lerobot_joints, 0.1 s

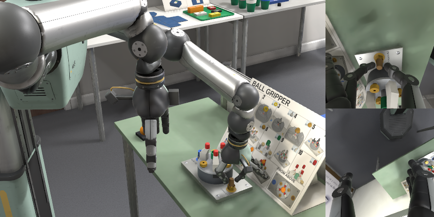R joints 151 62 -130 138 -82 28 69, 361 -304 396, 0 0 -100, 0 100 0, 126, tips 0 -75 145, 23 74 147, 0 74 147, -23 74 147. L joints 74 -8 -104 38 -78 -4 153, 571 16 60, -7 13 -99, -97 -26 3, 19, tips 0 19 145, 23 -103 129, 0 -18 146, -23 -103 129. Torso joints 814. Base. Camera 440 -1092 897, -6 88 -46, 100 5 -4
{"right_j1.pos": 150.5, "right_j2.pos": 61.8, "right_j3.pos": -130.0, "right_j4.pos": 138.4, "right_j5.pos": -81.6, "right_j6.pos": 28.3, "right_j7.pos": 69.1, "right_grip.pos": 100, "right_thumb_x.pos": 0.0, "right_thumb_y.pos": -75.3, "right_thumb_z.pos": 145.1, "right_index_x.pos": 23.0, "right_index_y.pos": 73.7, "right_index_z.pos": 146.7, "right_middle_x.pos": 0.0, "right_middle_y.pos": 73.7, "right_middle_z.pos": 146.7, "right_ring_x.pos": -23.0, "right_ring_y.pos": 73.6, "right_ring_z.pos": 146.7, "left_j1.pos": 73.5, "left_j2.pos": -8.1, "left_j3.pos": -103.6, "left_j4.pos": 38.0, "left_j5.pos": -78.4, "left_j6.pos": -3.6, "left_j7.pos": 153.1, "left_grip.pos": 15, "left_thumb_x.pos": 0.0, "left_thumb_y.pos": 19.2, "left_thumb_z.pos": 144.8, "left_index_x.pos": 23.0, "left_index_y.pos": -102.8, "left_index_z.pos": 128.9, "left_middle_x.pos": 0.0, "left_middle_y.pos": -17.8, "left_middle_z.pos": 146.1, "left_ring_x.pos": -23.0, "left_ring_y.pos": -102.7, "left_ring_z.pos": 128.9, "t1.pos": 813.6, "forward.pos": 0.0, "left.pos": 0.0, "turn_left.pos": 0.0}

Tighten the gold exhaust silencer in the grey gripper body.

{"right_j1.pos": 150.5, "right_j2.pos": 61.8, "right_j3.pos": -130.0, "right_j4.pos": 138.4, "right_j5.pos": -81.6, "right_j6.pos": 28.3, "right_j7.pos": 69.1, "right_grip.pos": 100, "right_thumb_x.pos": 0.0, "right_thumb_y.pos": -75.3, "right_thumb_z.pos": 145.1, "right_index_x.pos": 23.0, "right_index_y.pos": 73.6, "right_index_z.pos": 146.8, "right_middle_x.pos": 0.0, "right_middle_y.pos": 73.6, "right_middle_z.pos": 146.8, "right_ring_x.pos": -23.0, "right_ring_y.pos": 73.6, "right_ring_z.pos": 146.8, "left_j1.pos": 73.6, "left_j2.pos": -7.8, "left_j3.pos": -103.6, "left_j4.pos": 38.4, "left_j5.pos": -78.4, "left_j6.pos": -3.7, "left_j7.pos": 153.1, "left_grip.pos": 8, "left_thumb_x.pos": 0.0, "left_thumb_y.pos": 14.2, "left_thumb_z.pos": 144.8, "left_index_x.pos": 23.0, "left_index_y.pos": -102.7, "left_index_z.pos": 129.0, "left_middle_x.pos": 0.0, "left_middle_y.pos": -13.9, "left_middle_z.pos": 146.1, "left_ring_x.pos": -23.0, "left_ring_y.pos": -102.8, "left_ring_z.pos": 128.6, "t1.pos": 813.6, "forward.pos": 0.0, "left.pos": -0.1, "turn_left.pos": 0.0}
